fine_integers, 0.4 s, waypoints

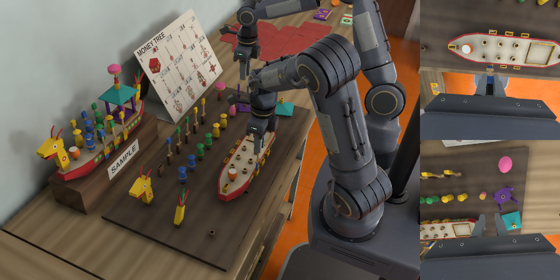R 525 -240 976, 0 0 -100, 0 -100 0, 22. L 355 57 943, -1 0 -100, 0 -100 0, 13. Base. Camera 81 943 1746, 33 -68 -65, -90 -44 0
52544,-24014,97568,-31405,-30,5,2216,35467,5743,94310,31388,10,-135,1333,0,0,0

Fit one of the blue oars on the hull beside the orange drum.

52537,-24004,97576,-31410,-30,8,2216,35432,5805,93268,31392,-110,-153,1009,26,6,-2
